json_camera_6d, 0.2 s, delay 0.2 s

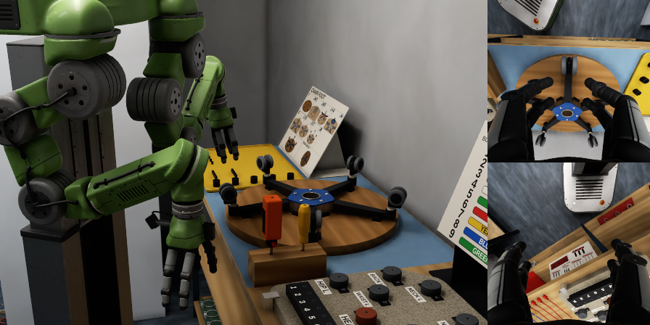R -106 240 1212, 1 95 32, 33 -30 89, 126, tips 18 -74 147, 18 74 147, -18 74 147, -18 -74 147. L -49 -25 1808, 18 92 34, -23 -30 93, 47, tips 19 32 147, 18 -32 147, -18 -32 147, -18 32 147. Base. Camera 782, -1 -95 -32
{"right": {"position": [-0.106, 0.240, 1.212], "rotation": [-0.944, -0.096, 0.314, 0.329, -0.302, 0.895], "gripper": 0.126, "thumb": [0.018, -0.074, 0.147], "index": [0.018, 0.074, 0.147], "middle": [-0.018, 0.074, 0.147], "ring": [-0.018, -0.074, 0.147]}, "left": {"position": [-0.049, -0.025, 1.808], "rotation": [-0.958, 0.241, -0.157, -0.228, -0.302, 0.926], "gripper": 0.047, "thumb": [0.019, 0.032, 0.147], "index": [0.018, -0.032, 0.147], "middle": [-0.018, -0.032, 0.147], "ring": [-0.018, 0.032, 0.147]}, "base": [0.000, 0.000, 0.000]}

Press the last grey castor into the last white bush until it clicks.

{"done": true}
